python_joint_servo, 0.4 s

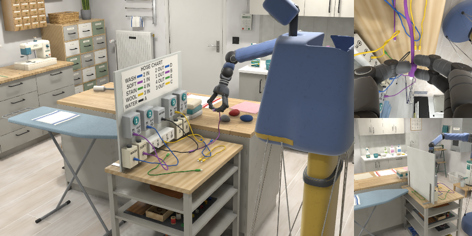R joints 98 77 -113 111 -55 16 -44, 644 -431 276, 9 46 -88, -99 17 -1, 4, tips 0 -15 158, 15 10 160, -15 14 160. Torso joints 896. Base. Camera -515 1993 1134, 49 -81 -32, -86 -51 -2
arm.servo_j([1.716, 1.336, -1.970, 1.944, -0.965, 0.276, -0.775])
arm.gripper.move(0.004)
arm.move_thumb(0.000, -0.015, 0.158)
arm.move_index(0.015, 0.010, 0.160)
arm.move_middle(-0.015, 0.014, 0.160)
torso.move(0.896)
base.move(0.000, 0.000, 0.000)

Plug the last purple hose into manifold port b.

arm.servo_j([1.791, 1.407, -1.860, 1.939, -1.070, 0.375, -0.678])
arm.gripper.move(0.000)
arm.move_thumb(0.000, -0.006, 0.154)
arm.move_index(0.015, 0.003, 0.156)
arm.move_middle(-0.015, 0.005, 0.157)
